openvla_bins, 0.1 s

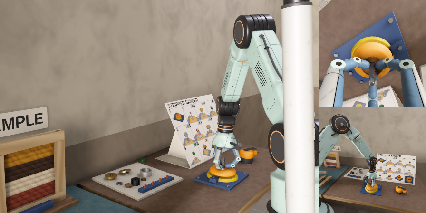R 249 243 1321, -3 98 18, -99 -5 10, 16, tips 0 -17 131, 14 8 131, -13 8 131. Base. Camera 1365, 3 -98 -18

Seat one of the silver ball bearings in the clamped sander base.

128 126 128 128 128 128 27 128 126 128 131 130 129 125 130 129 128 128 128
